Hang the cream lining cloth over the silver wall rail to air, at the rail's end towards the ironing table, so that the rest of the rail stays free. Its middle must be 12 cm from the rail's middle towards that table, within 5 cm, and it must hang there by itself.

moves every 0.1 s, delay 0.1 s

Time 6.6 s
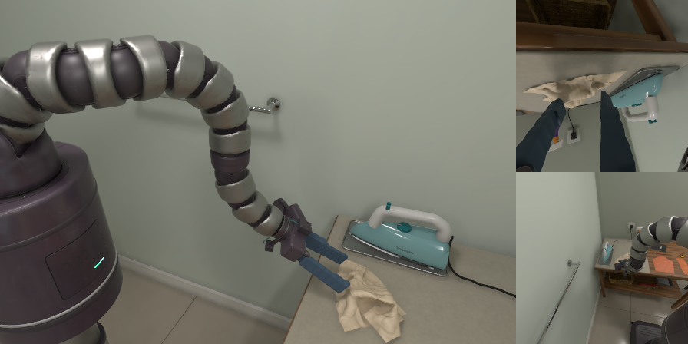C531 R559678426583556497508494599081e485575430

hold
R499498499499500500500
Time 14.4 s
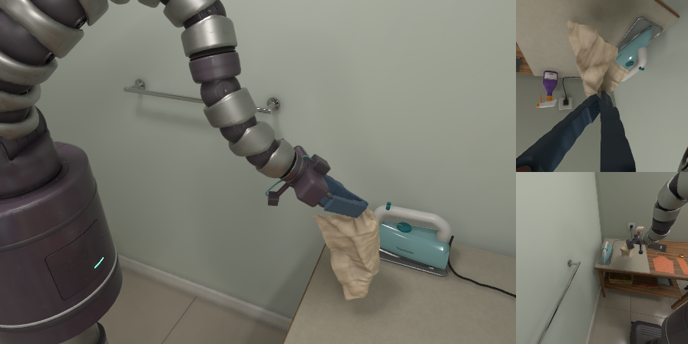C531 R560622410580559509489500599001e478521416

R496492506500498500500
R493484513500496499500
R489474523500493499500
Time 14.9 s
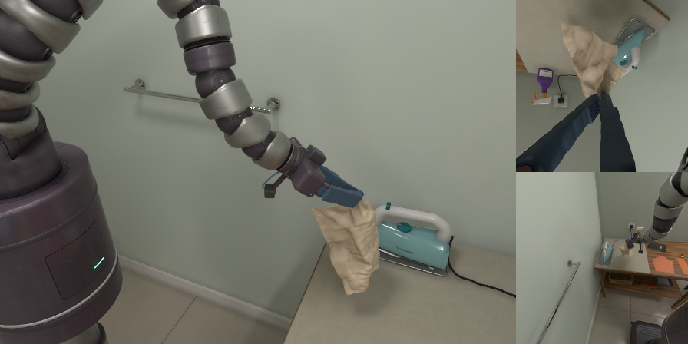C531 R558616416580558514483500599001e475516418

R485461537500489500500e482466503
R484461538500489500500e481466501
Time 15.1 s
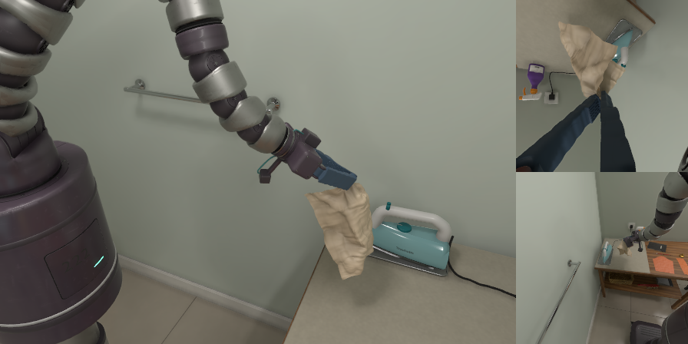C531 R555608423579558519477500597001e471508420

R483461538500489500500
R483463538501489500500
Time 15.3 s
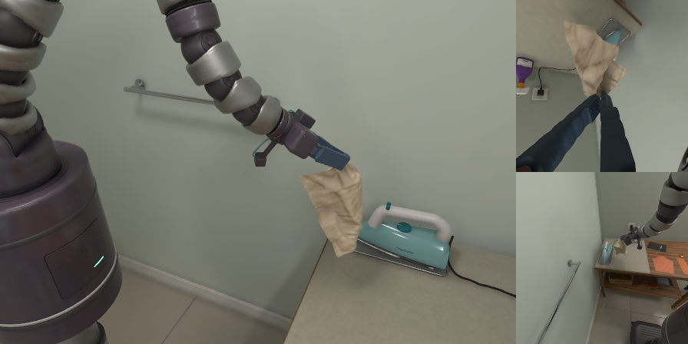C531 R551598434577558526467500595001e464498421

R483461539501488500500
R484461538500488500500
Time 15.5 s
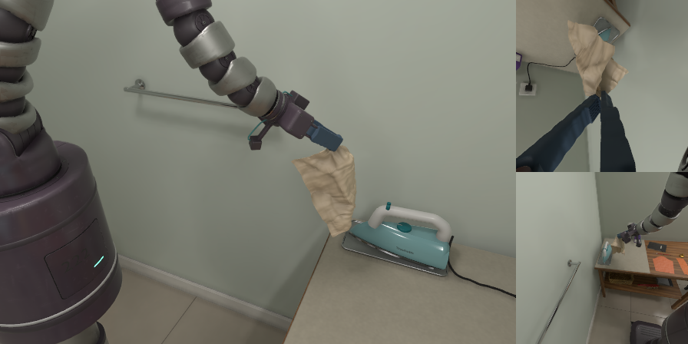C531 R548592440575558531462500592001e461494421

R483461538500488500500
R483461537501488500500
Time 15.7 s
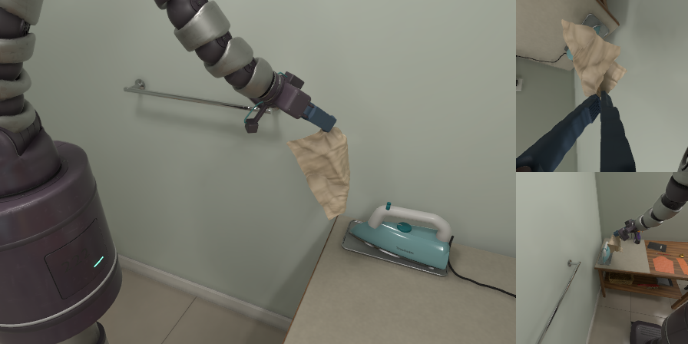C531 R545584448572558537454500589001e457487420

R483461538501487500500
R483461538501487500500
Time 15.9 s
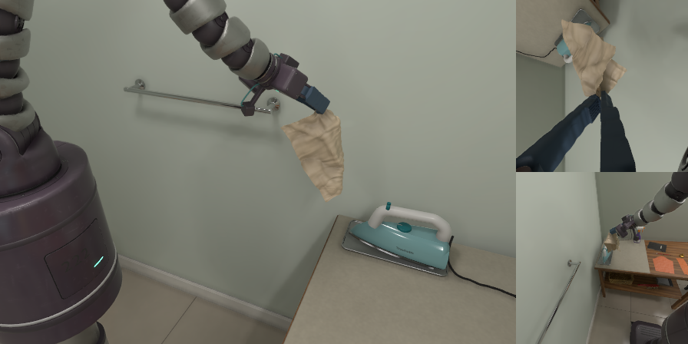C531 R541576457569558543447500585001e454481417

R483461538501488500500
R483464536501489500500
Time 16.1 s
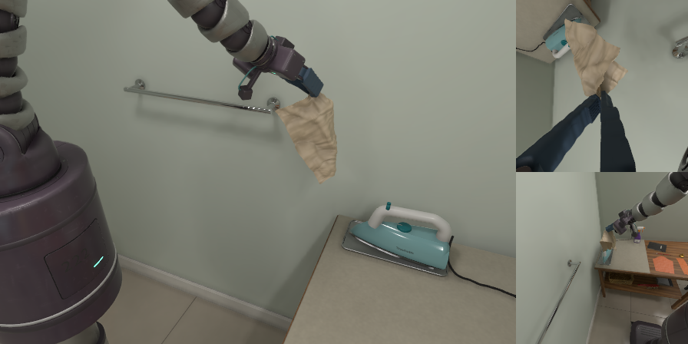C531 R537568465565558549440500580001e452476413

R483470531500490500500
R483472530500490499500
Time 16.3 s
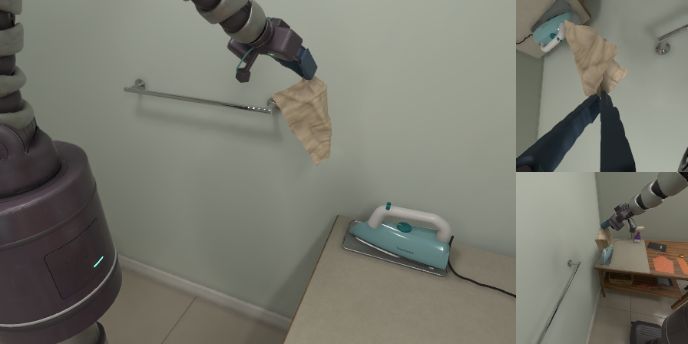C531 R534560473561557555434500575001e451473408

R483473528501490499500
R481475528501490500500e508514472
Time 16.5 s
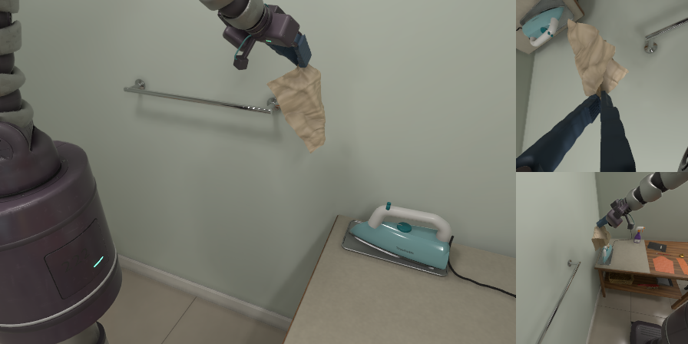C531 R530553481557557560427500569001e452473399

R477476531500489500500e506516482
R473474538500488499500
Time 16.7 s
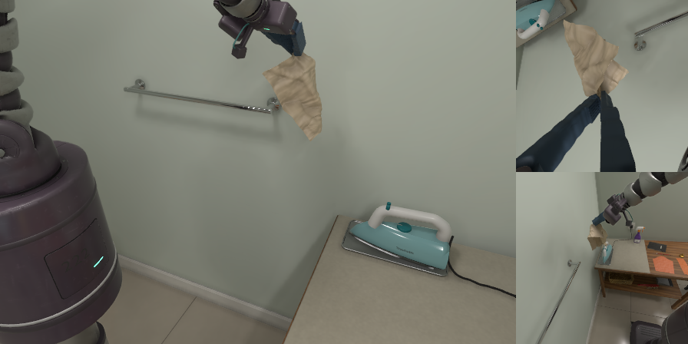C531 R527549485553557563424500565001e453475396

R469476540501487499500
R467476540501486500500e503506508
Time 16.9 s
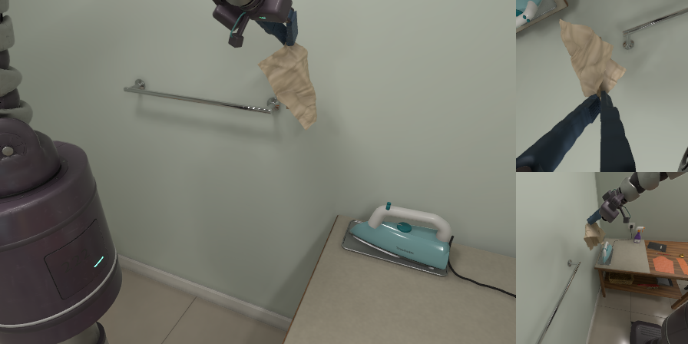C531 R522544493547557567418500557001e454478394

R465480539501485500500e502499515
R464482540501485499500e500496519
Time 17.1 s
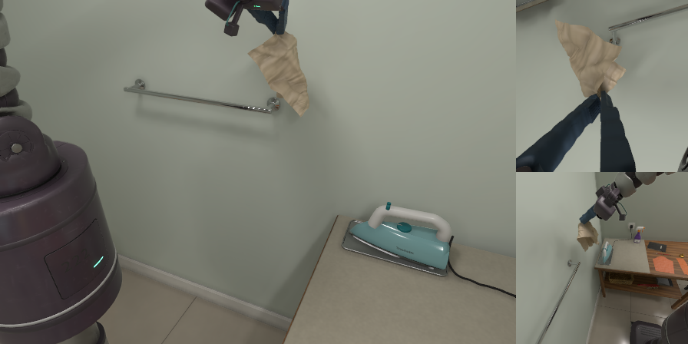C531 R515540502540557572412499548001e455480396

R461485540501485499500e500497521
R459488539501485499500e500498522
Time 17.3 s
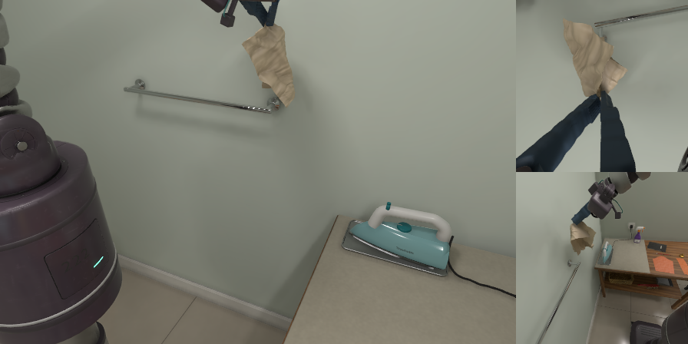C531 R507536511531556577408499538001e455479400

R458490538501484499500e500499523
R456493537502484499500e501502524
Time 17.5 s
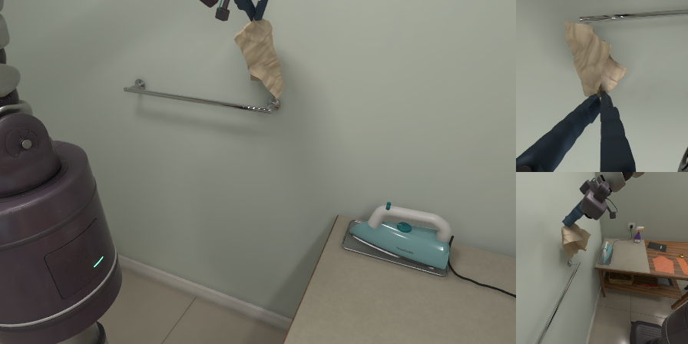C531 R499534520523556580404500528001e454478405

R457498536502485500500e501504525
R460502535501486500500e500504528
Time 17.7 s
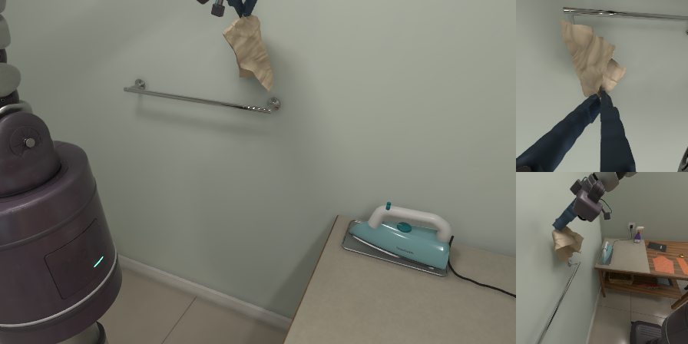C531 R490533528513555582401500516001e454478411

R466505533501487500500e501507530
R471506532501489500500e501510530
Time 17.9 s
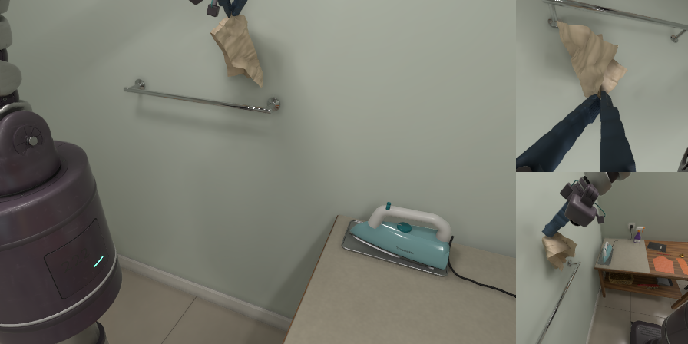C531 R481534536504555583400500505001e454478417

R476509527501491500500e500510529
R483507520501494499500e500506520
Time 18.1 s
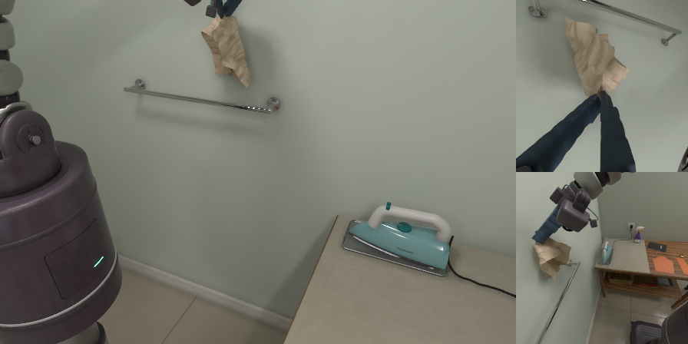C531 R474536545496555583400500495001e454481427

R489503512501496499500e500503514
Re501502506
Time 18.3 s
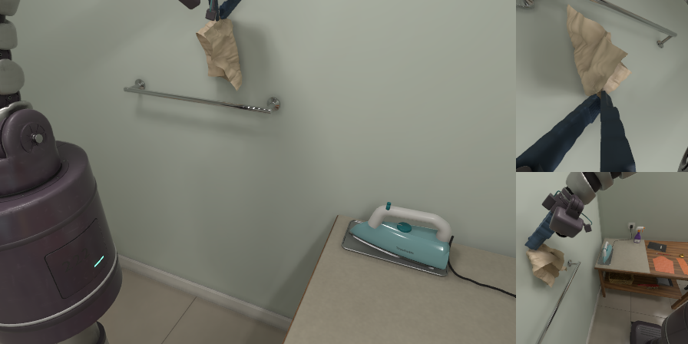C531 R471537548493555583400500492001e454481429

R498499499
hold
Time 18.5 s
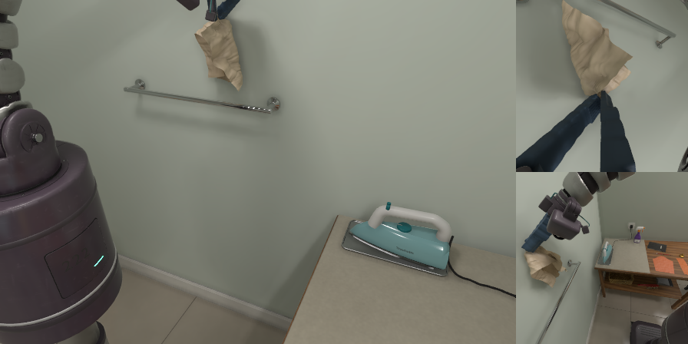C531 R470538549492554583400500490001e454481430

hold
hold
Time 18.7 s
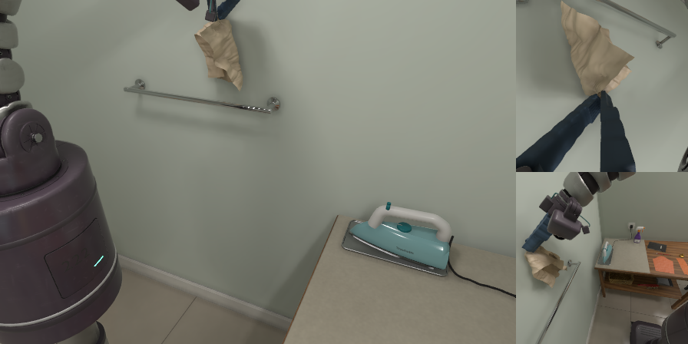C531 R470538549492554584400500490001e454481430

hold
R498499499
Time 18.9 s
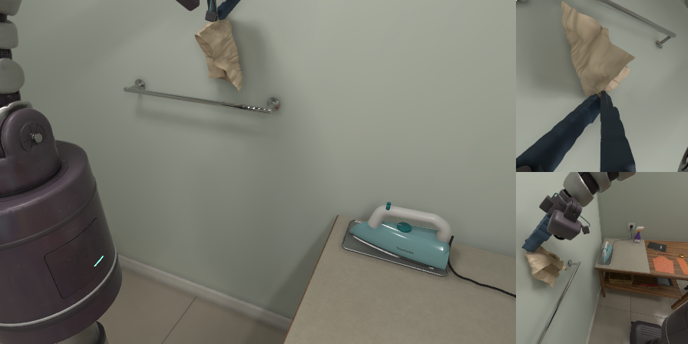C531 R470538549492554584400500490001e454481430

hold
hold
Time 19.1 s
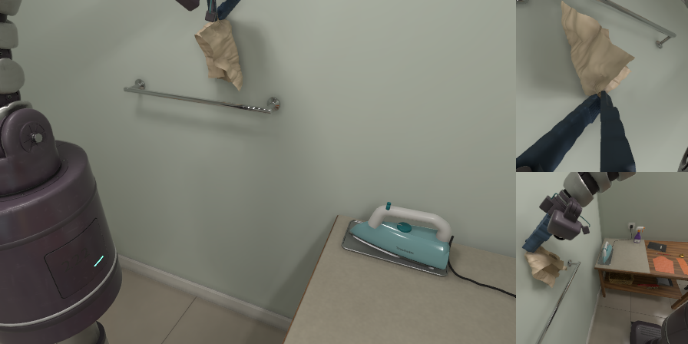C531 R470538549492554584400500490001e454481430

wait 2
R498506500
R498514500
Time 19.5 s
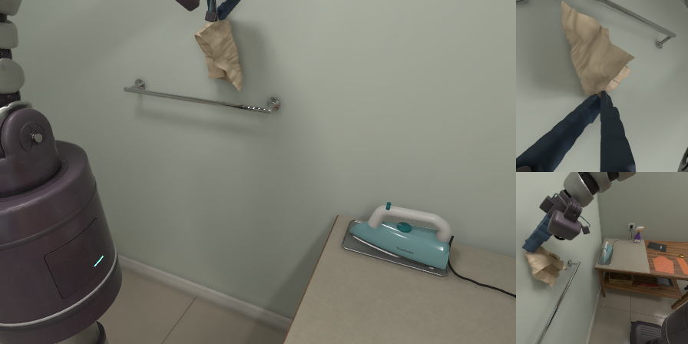C531 R470539549492554584400500490001e454482430

R498520500
R498523500
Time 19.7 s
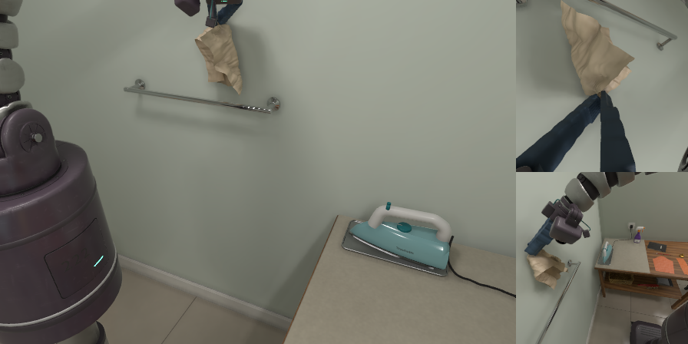C531 R470543549492554584400500490001e454483431

R498524500
R498523500
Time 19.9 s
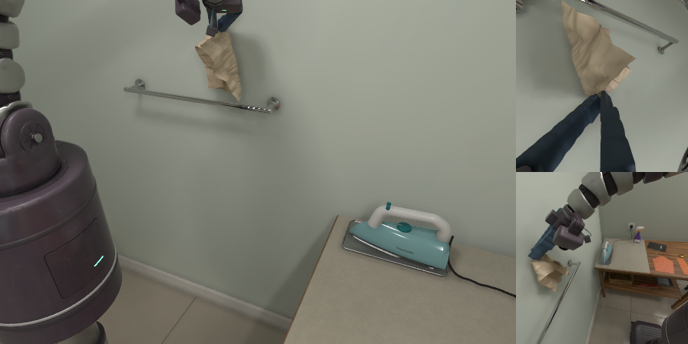C531 R470548550492554583400500490001e456487431

R498522500
R497523499500500500500
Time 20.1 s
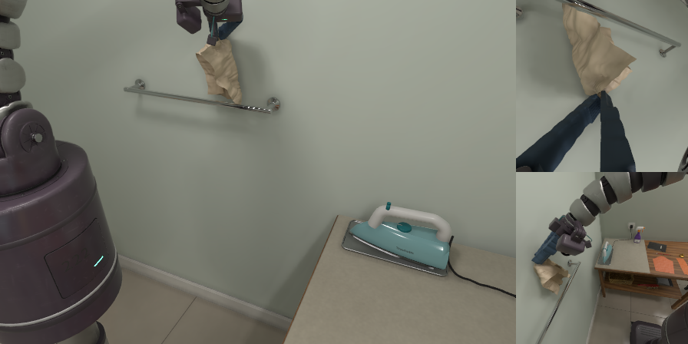C531 R470554550492554584400500490001e457490431

R497526499
R498528500499500500500
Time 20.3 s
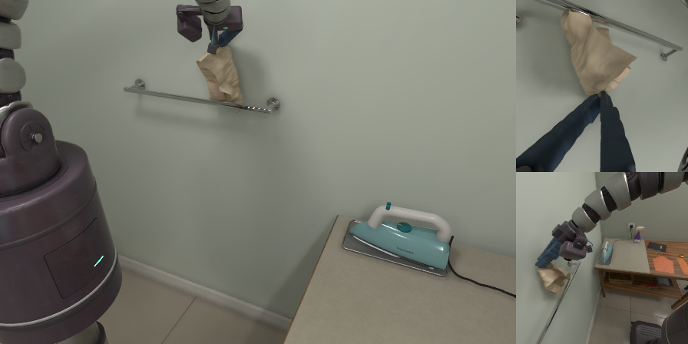C531 R470560550492554584400500490001e458494431

R498530500
R497532500498501500500
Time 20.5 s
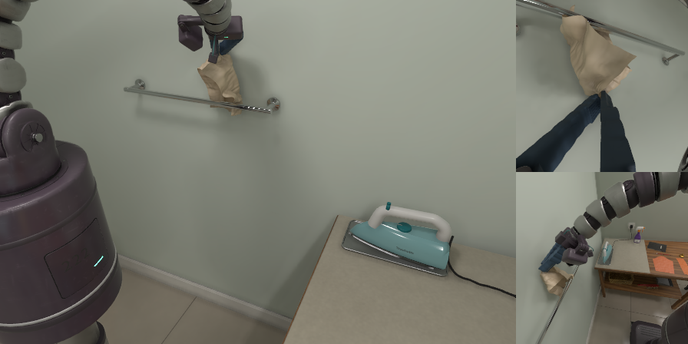C531 R470566550492554583400500490001e459499432

R497533499
R497532498498501499500
